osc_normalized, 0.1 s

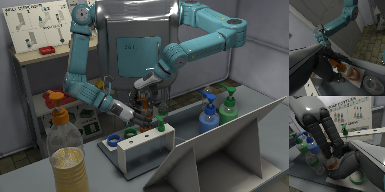R 472 -1 82, -40 72 -57, 89 46 -5, 53, tips 16 13 125, 23 80 125, 7 81 125. L 466 5 137, 0 -1 -100, 4 100 -1, 28, tips 3 -25 123, 23 -63 124, 7 -71 125. Base. Camera 1445 -40 707, -88 4 -48, 6 100 -2

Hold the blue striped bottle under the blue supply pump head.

[0.000, 0.000, 0.000, 0.000, 0.000, 0.000, -0.10, 0.000, 0.000, 0.000, 0.000, 0.000, 0.000, 0.000, 0.000, 0.000, 0.000, 0.000, 0.000, 0.000, 0.000, 0.000, 0.18, 0.010, -0.001, 0.002, 0.000, 0.000, 0.000, 0.000, 0.000, 0.000, 0.000, 0.000, 0.000]
